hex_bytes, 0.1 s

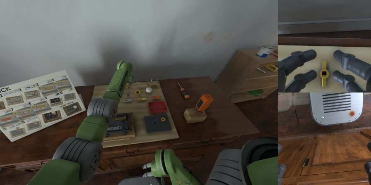R 101 718 82, 0 100 0, -100 0 -3, 126, tips 18 -74 147, 18 74 147, -18 74 147, -18 -74 147. L -102 584 670, -6 87 49, 99 0 12, 24, tips 18 20 147, 18 -20 146, -18 -20 147, -18 21 147. Base. Camera 1603, 0 73 68, 100 0 0

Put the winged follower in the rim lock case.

8008008008008008000008008008008008008008008008008008008007D9807845800800800CD6800800800800800800800800800800800800800800800
